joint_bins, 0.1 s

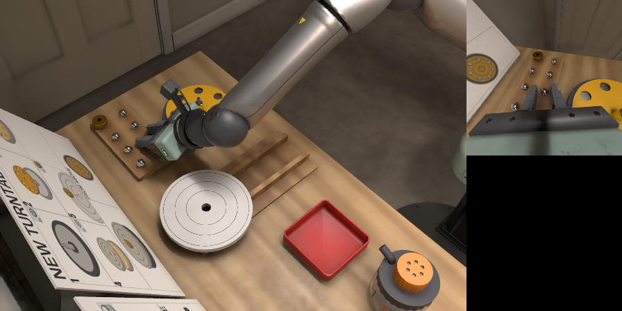R joints 57 56 38 82 -108 49 -73, 610 -502 848, 28 -76 -59, -94 -35 0, 27. Torso joints 420. Base. Camera 894 94 1622, -39 -46 -80, -76 65 0

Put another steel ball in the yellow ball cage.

128 128 128 128 128 128 128 47 128 128 128 128
